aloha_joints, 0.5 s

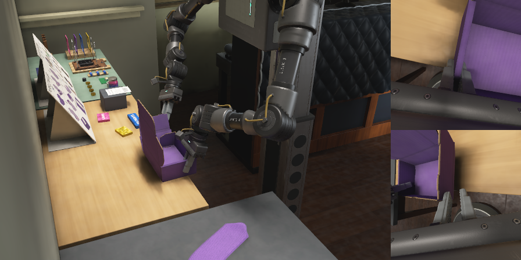R joints 24 49 -81 114 -3 -35 85, 375 -160 886, 44 49 -75, 27 -87 -41, 17. L joints 23 26 -71 98 -30 -72 103, 398 125 815, 38 0 -93, 2 -100 1, 9. Torso joints 929. Base. Camera 832 1291 1650, -33 -81 -48, -92 38 -1
[0.403, 0.449, -1.244, 1.713, -0.519, -1.250, 1.797, 0.08, 0.410, 0.862, -1.414, 1.996, -0.057, -0.613, 1.490, 0.15, 0.929, 0.000, 0.000, 0.000]

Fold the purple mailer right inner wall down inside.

[0.403, 0.446, -1.241, 1.706, -0.530, -1.246, 1.791, 0.04, 0.558, 0.691, -1.420, 1.914, -0.390, -0.667, 1.827, 0.50, 0.930, 0.000, 0.000, 0.000]
